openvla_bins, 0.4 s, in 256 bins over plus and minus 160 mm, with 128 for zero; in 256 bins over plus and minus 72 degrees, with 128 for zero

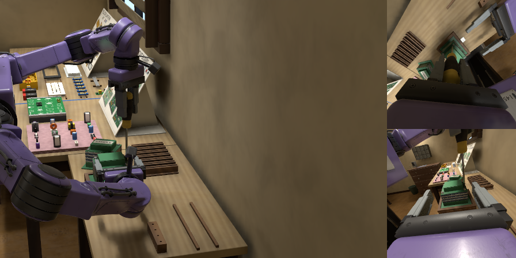R -204 93 1665, -27 -34 90, 96 -8 26, 94. L -182 -51 1712, -2 94 35, -60 27 -76, 34. Base. Camera 1591, 2 -94 -35

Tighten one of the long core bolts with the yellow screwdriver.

128 128 128 128 128 128 255 124 128 127 130 42 96 0 128 128 128
